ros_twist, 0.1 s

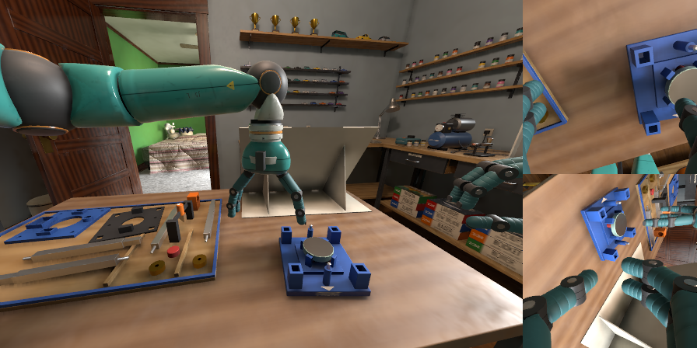R 516 -187 160, 3 81 -59, 2 59 81, 22, tips 0 -20 146, 12 19 146, -12 19 146. L 498 128 104, 1 -1 -100, 7 -100 1, 125, tips 0 72 146, 12 -70 147, -12 -70 146. Base. Head 19 17. Camera 196 31 285, 90 32 -30, 33 -94 0

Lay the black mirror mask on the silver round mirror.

right_twist: {linear: {x: 0.000, y: 0.000, z: 0.000}, angular: {x: 0.00, y: 0.00, z: 0.00}}
right_gripper: {position: 0.022}
right_thumb: {thumb_x: 0.000, thumb_y: 0.000, thumb_z: 0.000}
right_index: {index_x: 0.000, index_y: 0.000, index_z: 0.000}
right_middle: {middle_x: 0.000, middle_y: 0.000, middle_z: 0.000}
left_twist: {linear: {x: -0.012, y: 0.241, z: 0.024}, angular: {x: 0.03, y: 0.00, z: -0.65}}
left_gripper: {position: 0.126}
left_thumb: {thumb_x: 0.000, thumb_y: 0.000, thumb_z: 0.000}
left_index: {index_x: 0.000, index_y: 0.000, index_z: 0.000}
left_middle: {middle_x: 0.000, middle_y: 0.000, middle_z: 0.000}
cmd_vel: {linear: {x: 0.000, y: 0.000}, angular: {z: 0.00}}
head: {pan: 0.00, tilt: 0.00}
